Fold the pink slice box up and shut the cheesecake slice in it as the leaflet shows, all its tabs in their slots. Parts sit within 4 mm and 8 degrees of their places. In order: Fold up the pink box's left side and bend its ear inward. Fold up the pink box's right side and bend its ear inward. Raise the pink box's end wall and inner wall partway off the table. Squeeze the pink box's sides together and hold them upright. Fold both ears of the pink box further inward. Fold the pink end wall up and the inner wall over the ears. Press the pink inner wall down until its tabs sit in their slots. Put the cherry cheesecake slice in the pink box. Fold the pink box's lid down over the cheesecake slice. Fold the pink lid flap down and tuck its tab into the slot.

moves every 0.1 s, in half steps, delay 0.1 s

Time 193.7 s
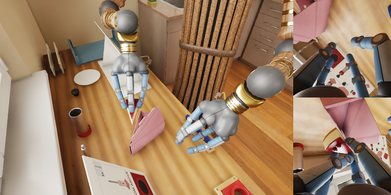C544 R486619367498582443503443418000t500527661i525499688m499537691r474500688e456585504 L533632334442581495571554545070t500542679i527491689m500453679r468498689e644598412

R538508510481534503500e573552521
R535508512482534505500
R533508512483534506500
R528506511484532508500
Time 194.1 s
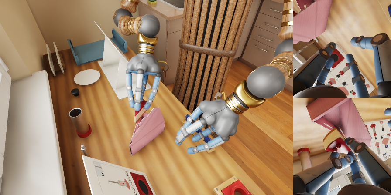C544 R493621369481574435484433428000t500527661i525499688m499537691r474499688e472596509 L533632334442581495571554545070t500542679i527491689m500453679r468498689e644598412

R523504511486528507500
R518504509487522506500
R513502507491518504500
R507500505
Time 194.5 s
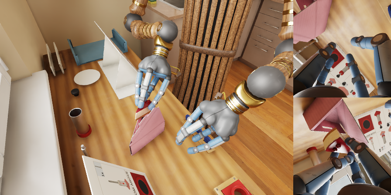C544 R497622370465566433474425440000t500527661i525498688m499537691r474499688e482601510 L533632334442581495571554545070t500542679i527491689m500453679r468498689e644598412

R502500504499504503500
hold
hold
hold
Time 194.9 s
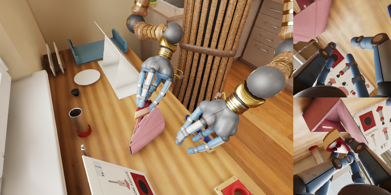C544 R497622371462565434473424441000t500527661i525498688m499537691r474499688e483601510 L533632334442581495571554545070t500542679i527491689m500453679r468498689e644598412

hold
hold
R499500503
hold
hold
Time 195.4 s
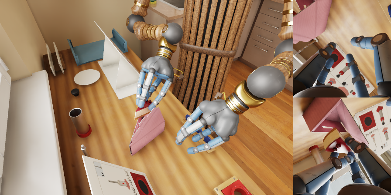C544 R497623371462565434473424441000t500527661i525498688m499537691r474499688e483601510 L533632334442581494571554545070t500542679i527491689m500453679r468498689e644598412

hold
R502518490498502496500
R504540480497506495500
R504552480
R503552487
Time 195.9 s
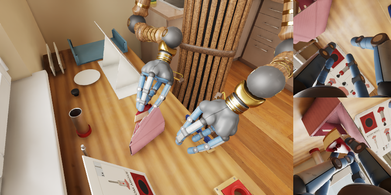C544 R497629368462565434469424443000t500527661i525498688m499537691r474499688e486602509 L533632334442581494571554545070t500542679i527491689m500453679r468498689e644598412

R503552492
R504550494501500497500
R504546496503500496500
R504542498504500498500
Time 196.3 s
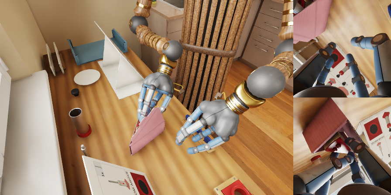C544 R498641365462566435469425442000t500527661i525498688m499537691r474499688e488603508 L533632334442581494571554545070t500542679i527491689m500453679r468498689e644598412

R502532499504500498500
R500522500505498497500
R500514500505498497500e515504495
R500510500503500496500
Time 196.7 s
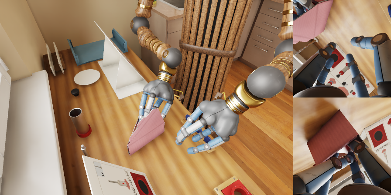C544 R498647364463569437468427439000t500527661i525498688m499537691r474499688e490603507 L533632334442581494571554545070t500542679i527491689m500453679r468498689e644598412

hold
hold
hold
R501500502t500501499i508505502m500497499r492505502
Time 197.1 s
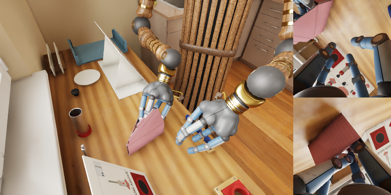C544 R498649364464570438467428439000t500527661i525499688m499537691r474500688e491604507 L533632334442581494571554545070t500542679i527491689m500453679r468498689e644598412

Ri509506502r491505502
Ri510507502m500497499r491505502
Ri509506502m500495499r492503502
Ri509505502
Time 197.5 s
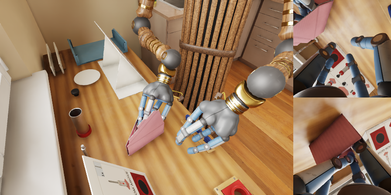C544 R498649364464570438467428439000t500527661i528505688m499536690r471505689e491604507 L533632334442581495571554545070t500542679i527491689m500453679r468498689e644598412

Ri509503502r492501502
R500494504r492500501
R503492505t500501499i508501502m500497499r491499501
R504490507r495499501
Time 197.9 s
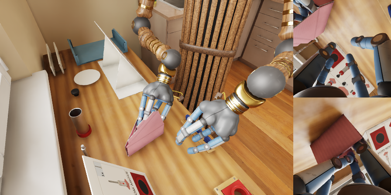C544 R498648364464570438467428439000t500527661i533508690m499536690r466505690e490603507 L533632334442581494571554545070t500542679i527491689m500453679r468498689e644598412

R503486510i506500501r495499501
R501478511i506499501m500498500r493499501
R500472509i503499500
R499468507i501499500r495499500
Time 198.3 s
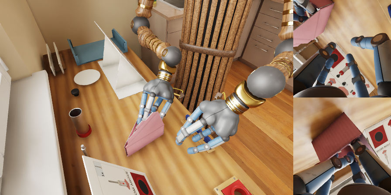C544 R499645366464569438467428439000t500527661i538507691m499536690r465504691e489603508 L533632334442581495571554545070t500542679i527491689m500453679r468498689e644598412

R496468506503498501500i499499499r496500500
R490474503508488507500i494499499r497500500
R482482496512478514500t500500499r497500500
R480486492513472516500r497500500
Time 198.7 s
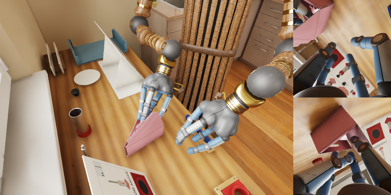C544 R497639366465571438473430434000t500527661i535506690m499536691r469504690e485601507 L533632334442581494571554545070t500542679i527491689m500453679r468498689e644598412

R480486492515470517500t500499500r497500500
R480484492515470517500t500502499r495500501
R480484492514472515500t500503498r494500501
R480486492514472515500t500502498m500497499
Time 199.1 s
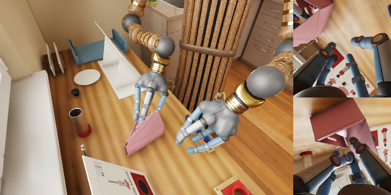C544 R493636364470573439498436423000t500526661i533506690m499536690r472504689e473596502 L533632334442581494571554545070t500542679i527491689m500453679r468498689e644598412

R480486492514472515500t500499500r494500501
R480484492514470515500t500501500
R482484491513472516500t500502499
R489490496507484510500t500501499
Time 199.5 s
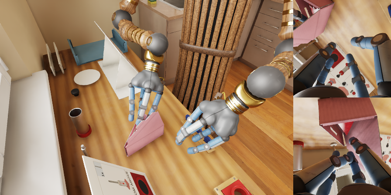C544 R489633362474577441522446419000t500526662i533506690m499535690r473504689e461588496 L533632334442581494571554545070t500542679i527491689m500453679r468498689e644598412

Rt500503497
R501498502t500501499
R501498502500500500500
R501500502
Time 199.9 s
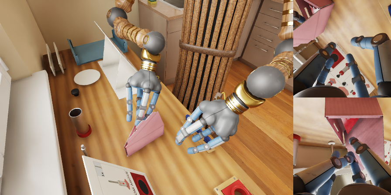C544 R488633361474577442528448419000t500527661i533506690m499535690r473504689e460587496 L533632334442581494571554545070t500542679i527491689m500453679r468498689e644598412

R499510498500504500500
R499524498500506500500
R502536499500504500500
R503542501m500498500
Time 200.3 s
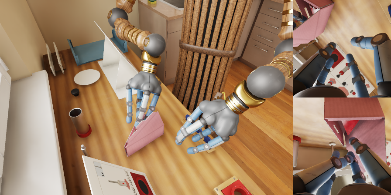C544 R487636361473577443526448418000t500527661i533506690m499535690r473504689e462589495 L533632334442581494571554545070t500542679i527491689m500453679r468498689e644598412

R501538502
R499532503
R499522503m500496499
R499514503
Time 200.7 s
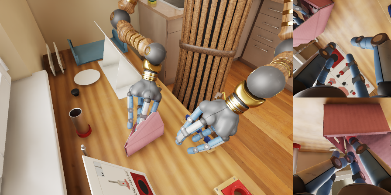C544 R487645361473577443525448418000t500527661i532507690m499536691r473504689e464590496 L533632334442581494571554545070t500542679i527491689m500453679r468498689e644598412

R497506499t500500499i502498500
R494504496i503496501
R489502496t500501499i503495501
R487500496i504495501
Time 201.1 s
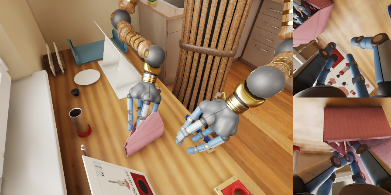C544 R487646360473577443525448418000t500526661i530508689m499535690r472504689e464590496 L533632334442581494571554545070t500542679i527491689m500453679r468498689e644598412

R488500495i504495501
R491500496i504495501
Rt500501500
Ri504496501
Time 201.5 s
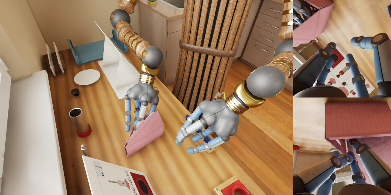C544 R485646359473577443525448418000t500526661i531506689m499535690r472504689e464589496 L533632334442581494571554545070t500542679i527491689m500453679r468498689e644598412

R499494503
R499486503t500502498i504496500
R501474502t500501498i503497500
R501464502t500502498i500501500
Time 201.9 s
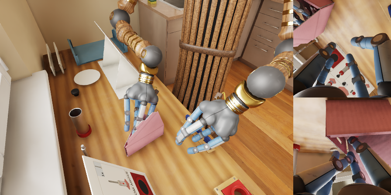C544 R484644359473577443525448418000t500527661i534502690m499535690r472504689e463589495 L533632334442581494571554545070t500542679i527491689m500453679r468498689e644598412

R501456502t500501499i498503500m500498499
R501456502t500500499e487490487
R503474501t500500499e490492489
R501490502t500504496e496496493
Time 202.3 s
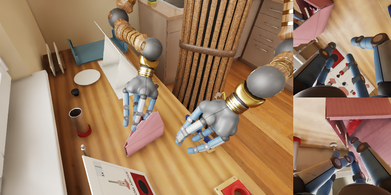C544 R484635359473577443525448418000t500527661i533505690m499535690r472504689e461587494 L533632334442581494571554545070t500542679i527491689m500453679r468498689e644598412

Rt500503497
Rt500503498
R501502502m500495499
R501512502503492492500
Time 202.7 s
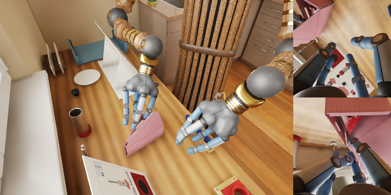C544 R484635359473577443525448418000t500528660i532505690m499535690r472504689e461587494 L533632334442581494571554545070t500542679i527491689m500453679r468498689e644598412

R500524500505484484500t500501499
R498528501505480479500m500498500
R501528502506480481500
R499528503505488488500t500500499m500499500
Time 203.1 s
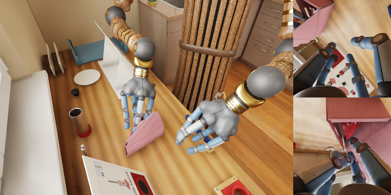C544 R485641359488582444529448419000t500528660i532505690m499535690r472504689e456584496 L533632334442581494571554545070t500542679i527491689m500453679r468498689e644598412

R503528501
R503520501503500501500
R503510501504502503500
R500506500505502502500t500502499
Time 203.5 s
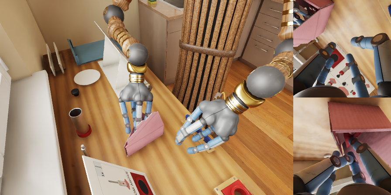C544 R485646359492583445530450419000t500527660i531507689m499536690r472504689e456584495 L533632334442581494571554545070t500542679i527491689m500453679r468498689e644598412

R495504498505502502500
R491502496i503497501
R491502496503500501500t500501499
R490500498i503496501
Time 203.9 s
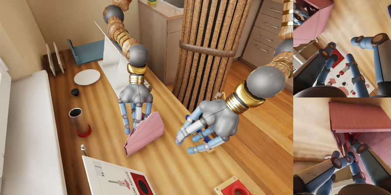C544 R484646358491585448529452417000t500528660i531507689m499536690r472504689e456583493 L533632334442581494571554545070t500542679i527491689m500453679r468498689e644598412

R490500498501500502500
Rt500503498i502496500
Ri501496500
R499494503498500501500t500502499i501496500
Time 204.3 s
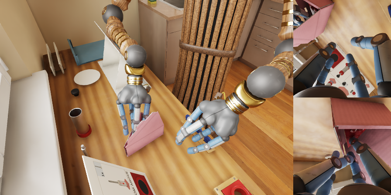C544 R483646357492585448530453417000t500528660i533506690m499536690r472504689e455583493 L533632334442581494571554545070t500542679i527491689m500453679r468498689e644598412

R497486504496498500500i501496500
R497476504495498498500t500502498i500498500
R499466503496500497500i499502500e487488500
R501458502497500499500
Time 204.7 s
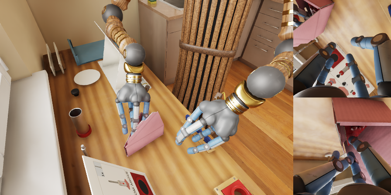C544 R482643357493584446530450419000t500529660i533503690m499537690r472504689e454582495 L533632334442581494571554545070t500542679i527491689m500453679r468498689e644598412

R501458502
R501474502499500498500
R503490501
hold
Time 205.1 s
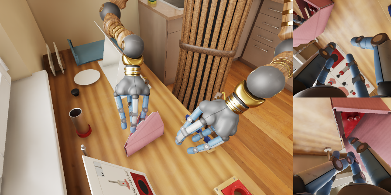C544 R482636357494583445529449419000t500529660i532505690m499537690r472504689e452581495 L533632334442581494571554545070t500542679i527491689m500453679r468498689e644598412

Rt500501499m500498500
Lt500487502i505504501m499507507r500499500
Lt500462498m499515510
Rm500495499 Lt500441487
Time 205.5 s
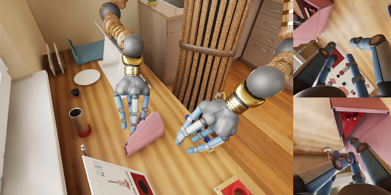C544 R482636357494583445529449419000t500528660i532505690m499538691r472504689e452581495 L533632334442581494571554545050t500526681i530494689m500457687r468497689e644598412

R501498502 Lt500445479
Lm500505500
Lt500487491m500502500
Lm500502500
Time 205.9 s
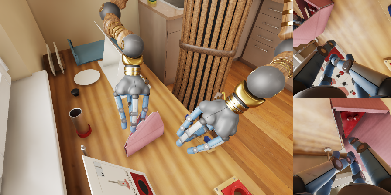C544 R482636357494583445529449419000t500528660i532505690m499537691r472504689e452581495 L533632334442581494571554545000t500474662i532494690m499465690r468497689e644598412

Lt500496497
Rt500501498 Lt500498498
R499498503500498500500
R496496506502492499500t500500499 L495504503503502501500
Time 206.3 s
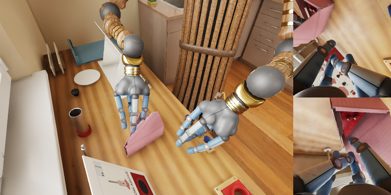C544 R482636357494583445530449419000t500527660i532505690m499536690r472504689e452580495 L533632334442581494571554545000t500474662i532494690m499465690r468497689e644598412

R494492510504486496500t500502498 L488510504503506501500t500496496
R488492513507478492500 L482514505505508502500t500497497
R483494515507474492500 L476518505506508504500
R482494518506470490500 L473520505506508504500t500498499
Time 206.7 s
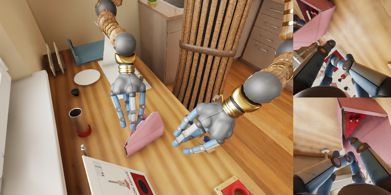C544 R480635360505586449539451422000t500527660i532505690m499536690r472504689e445574496 L529635334440580501573554543000t500474662i532494690m499465690r468497689e643596408

R483498520505468488500 L474520506507510505500t500499499
R480500519504468487500 L474518506507510505500t500497498
R480504519503470487500 L474518506507510505500t500496497
R480508519501470488500 L476520505507508505500t500497497
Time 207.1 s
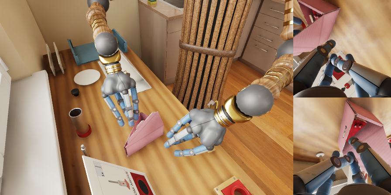C544 R476636364524586455552449432000t500527660i532505690m499536690r472504689e438566498 L522640336438578510574554540000t500474663i532494690m499465690r468497689e640593403

R481516521500468487500m500497499 L476520505505508506500
R482520518497468486500e491486496 L476520505505508506500t500497497
R485524519495470487500 L474520506507508505500t500498498
R488530517495474489500m500499500 L478518505506508504500t500498499
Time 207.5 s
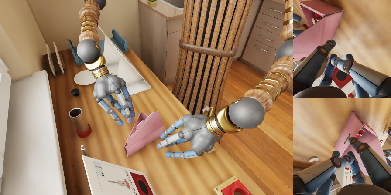C544 R473640368542582461561443446000t500527660i532505690m499535690r472504689e436564498 L516645337436575518574555539000t500474662i532494690m499465690r468497689e636591398

R492532515495476489500 L479514504504508504500t500499499m500502499
R497532513496480491500 L484512504504506504500t500498498
R500530509495486494500 L487510506503504505500t500497497
R510532502496492497500 L481512516502504504500t500498499m500502500
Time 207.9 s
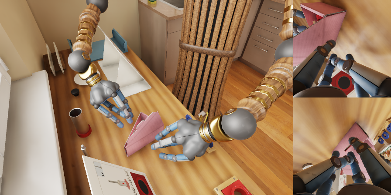C544 R472647370553577465564436458000t500528660i532505690m499537690r472504689e439568497 L512648338435572523575556537000t500474662i532494690m499466690r468497689e632589395

R519530497e512510479 L474514529
R522520495500500500500 L478508527504502503500t500498498
R520506495 L488504520504504504500t500496496
R516498496500500500500m501498499 L495500512
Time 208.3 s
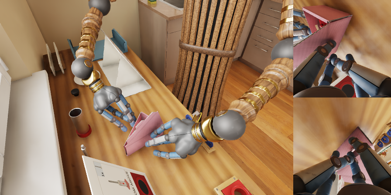C544 R475652369554576465564435459000t500527660i532505690m498535690r472504689e441570495 L507650343434570527574556536000t500474662i529495689m499465690r468497689e629589395

Rm501497499 L501496506t500498498i504500501
R499502503 L509480496496496497500t500499499e510496493
R491508504m501498499 L517458489490492494500i506499501
R495510503m500498499 L516434492489490492500
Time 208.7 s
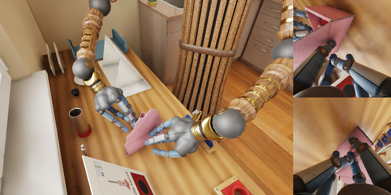C544 R475653369555576465564435459000t500528660i532505690m499534689r472504689e441570495 L508646342435572523575556536000t500474662i532495690m499465690r468497689e632589396

R504510503m500499499 L511422504490492494500t500499499i501500500
Rt500501499 L505424513491494496500i499500500
R503500501 L498438523493494495500
Rt500497503m500499500 L492464524493494495500
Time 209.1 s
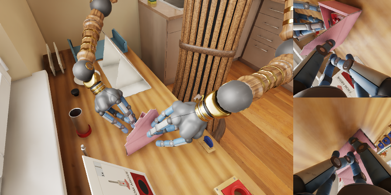C544 R475654370555576465564435459000t500528659i532505690m499534689r472504689e442571495 L509631343437576514575555537000t500475662i533495690m499465690r468497689e635591398

L488488524494496496500e498500501
L486500525494496496500
R503498501t500503497m500496500 L487502527494496496500t500498498
L488506529496496497500
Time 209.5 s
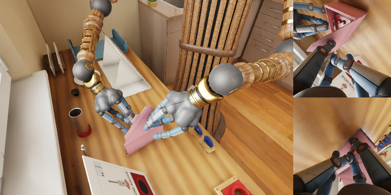C544 R475655369554576465564435459000t500526662i532505690m499533689r472504689e442571494 L506630348439579508575554537000t500475662i531495689m499465690r468497689e634592400

Rt500505495m500495499 L487510527496496497500
Rt500505495m501498500 L488514524495496498500t500497498i503500501
Rt500505495 L490514521495496498500
R501500502 L493514517t500498498i503501501
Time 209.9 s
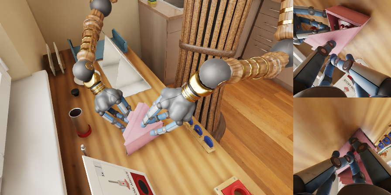C544 R475655369554576465564435459000t500527661i532505690m499533690r472504689e442571494 L503633353441580503575554538000t500474662i530494689m499465690r468497689e633595404

R497500504501502502500m501499500 L493516517496498497500t500497497i504501501
R483500511502506504500 L496516513496498497500t500496496
R466500517502510504500m500498499 L496512511497498499500t500498498i502501500
R459494521502514508500m500498499e486490525 L499510507497498499500i502501500
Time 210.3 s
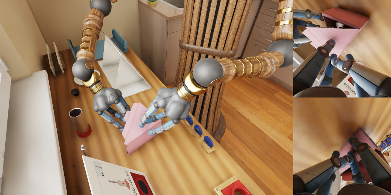C544 R471655371552578464564437456000t500528660i532505690m499535690r472504689e441571497 L501636356442581501575554538000t500474662i533494690m499465690r468497689e632596407

R458486523504514512500m500499499e479480524 L499512507495498498500t500499499
R462474522507512514500t500503496m500502500e473470518 L499512507492498497500t500496497i501500500
R468464516509512513500m500498500e471466510 L501510506491496496500i499500500
R478460513506512508500t500501498 L503510505494496496500t500497497i498500500
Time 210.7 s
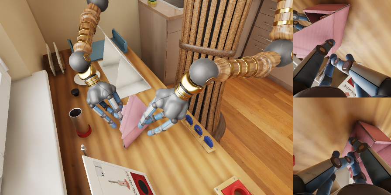C544 R461651376540584463564445446000t500530657i532505690m499537690r472504689e436565503 L501639357444582496576554536000t500473662i534495690m499465690r468497689e631597409

R491460504504510500500t500499501 L503512505m500503499
R518456473503510496500m500495499 L503516501505500502500m500503499
R538454447501510497500m500499500 L503518496510504506500t500499498
R535472458 L503510496507504505500t500500499m500502499
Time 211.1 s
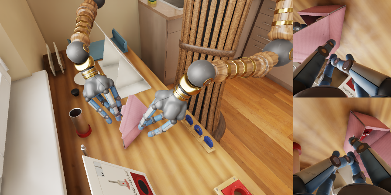C544 R463642371538584461559446440000t500528659i532505690m499536690r472504689e434562500 L500642357443582498576554538000t500473661i532495690m499465690r468497689e631598410

R515488486i500501500 Lt500496496m500501500
Lt500496497m500501500
hold
Lm500502500
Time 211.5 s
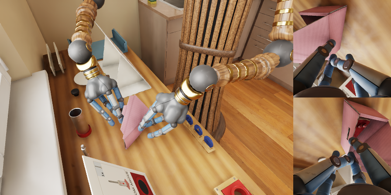C544 R465640369538584461559446440000t500528659i532505689m499537690r472504689e434562499 L500643357442581500575554538000t500473661i532495690m499464690r468497689e631598410

Rt500501500 Lt500499499
R505500497 L505500497m500503499
Rm500497500 Lm500504499
Rt500501499 Lt500499499
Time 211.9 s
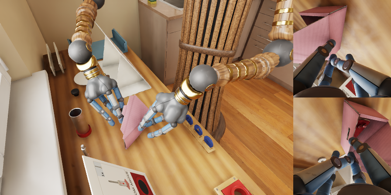C544 R465640368538584461559446440000t500529659i532505689m499538691r472504689e434562499 L501643357442581500575554538000t500473661i532495690m499465690r468497689e631597410

Rm500495499 Lm500502500
Rt500504497m500495499
Rt500503497 Lt500496497m500503499
R511498504495502494500t500500499m500495499e505508506
R522498509486506480500 Lt500498498
